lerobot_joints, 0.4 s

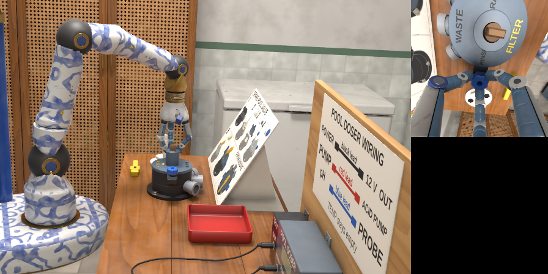R joints 1 7 14 107 -1 67 -129, 437 76 952, -1 0 -100, -78 62 1, 25, tips 0 -21 146, 18 9 146, -17 10 146. Torso joints 408. Camera -85 -1486 1507, 36 89 -30, 93 -36 6
{"j1.pos": 1.3, "j2.pos": 6.7, "j3.pos": 13.5, "j4.pos": 106.7, "j5.pos": -1.5, "j6.pos": 67.1, "j7.pos": -128.9, "grip.pos": 17, "thumb_x.pos": 0.0, "thumb_y.pos": -21.0, "thumb_z.pos": 146.5, "index_x.pos": 18.0, "index_y.pos": 9.3, "index_z.pos": 146.4, "middle_x.pos": -16.7, "middle_y.pos": 10.5, "middle_z.pos": 146.2, "t1.pos": 407.6}

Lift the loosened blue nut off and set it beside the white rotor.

{"j1.pos": 1.4, "j2.pos": 5.9, "j3.pos": 13.5, "j4.pos": 105.3, "j5.pos": -1.2, "j6.pos": 69.2, "j7.pos": -129.0, "grip.pos": 7, "thumb_x.pos": 0.0, "thumb_y.pos": -8.1, "thumb_z.pos": 141.2, "index_x.pos": 2.1, "index_y.pos": -0.8, "index_z.pos": 137.4, "middle_x.pos": -0.7, "middle_y.pos": 2.3, "middle_z.pos": 138.3, "t1.pos": 407.6}
